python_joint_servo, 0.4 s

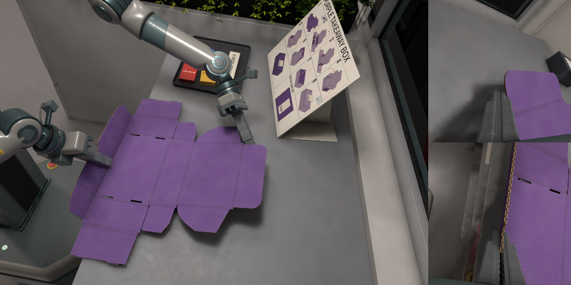R joints 4 32 -58 117 6 -62 -28, 394 -67 816, 42 33 -84, 90 -2 44, 2. L joints 35 6 -27 44 81 -38 -23, 793 28 858, 53 -69 -50, -24 -68 69, 0. Torso joints 919. Base. Camera 721 -516 1565, -4 61 -79, 99 16 7
right.servo_j([0.072, 0.561, -1.012, 2.047, 0.102, -1.076, -0.491])
right.gripper.move(0.002)
left.servo_j([0.618, 0.110, -0.470, 0.768, 1.416, -0.668, -0.405])
left.gripper.move(0.000)
torso.move(0.919)
base.move(0.000, 0.000, 0.000)

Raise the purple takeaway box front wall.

right.servo_j([-0.101, 0.551, -0.987, 2.024, -0.322, -0.858, -0.431])
right.gripper.move(0.029)
left.servo_j([0.621, 0.106, -0.468, 0.758, 1.420, -0.666, -0.414])
